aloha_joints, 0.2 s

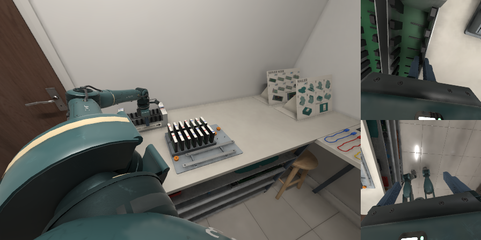R joints 114 37 -91 107 -67 97 -108, 398 -122 313, 0 0 -100, 0 -100 0, 110. L joints 109 97 -127 67 -85 73 -46, 273 702 56, 0 0 -100, -27 -96 0, 12. Torso joints 395. Base. Head 54 36. Camera 81 73 538, 48 65 -59, 81 -59 0
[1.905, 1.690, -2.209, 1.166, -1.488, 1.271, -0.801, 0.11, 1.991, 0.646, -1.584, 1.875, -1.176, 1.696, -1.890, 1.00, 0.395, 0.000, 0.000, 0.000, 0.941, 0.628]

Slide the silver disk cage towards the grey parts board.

[1.899, 1.728, -2.176, 1.262, -1.531, 1.289, -0.736, 0.00, 1.990, 0.654, -1.584, 1.879, -1.177, 1.695, -1.893, 1.00, 0.395, 0.000, 0.000, 0.000, 0.939, 0.628]
